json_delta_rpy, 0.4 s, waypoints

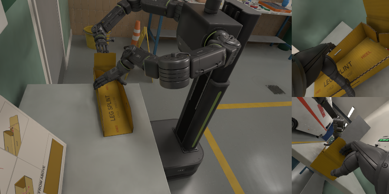R 500 -121 903, -2 67 -74, -2 74 67, 60, tips 12 3 105, 17 75 105, 4 76 106, -11 75 102, -23 77 91. L 497 70 866, -1 0 -100, -100 -1 1, 81, tips 13 31 89, 18 -110 90, 4 -111 91, -11 -111 87, -26 -105 70. Base. Camera 607 810 1460, -29 -71 -65, -96 25 15

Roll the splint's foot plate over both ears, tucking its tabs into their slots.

{"right": {"position": {"x": -1.9, "y": 55.8, "z": -10.5}, "rotation": {"roll": 1.7, "pitch": 0.4, "yaw": 0.2}, "thumb": {"thumb_x": 0.2, "thumb_y": 0.8, "thumb_z": 0.0}, "index": {"index_x": 0.0, "index_y": 0.2, "index_z": 0.0}, "middle": {"middle_x": 0.0, "middle_y": 0.0, "middle_z": -1.0}, "ring": {"ring_x": 0.0, "ring_y": 0.2, "ring_z": 0.0}, "little": {"little_x": 0.1, "little_y": 0.2, "little_z": 0.1}}, "left": {"position": {"x": 0.7, "y": -0.3, "z": -1.7}, "rotation": {"roll": 0.1, "pitch": -0.4, "yaw": 0.1}, "thumb": {"thumb_x": 1.5, "thumb_y": -0.8, "thumb_z": 0.8}, "index": {"index_x": 0.6, "index_y": 0.8, "index_z": 1.1}, "middle": {"middle_x": 0.1, "middle_y": 0.2, "middle_z": 0.1}, "ring": {"ring_x": 0.1, "ring_y": 0.1, "ring_z": 0.1}, "little": {"little_x": 0.2, "little_y": 0.1, "little_z": 0.5}}}
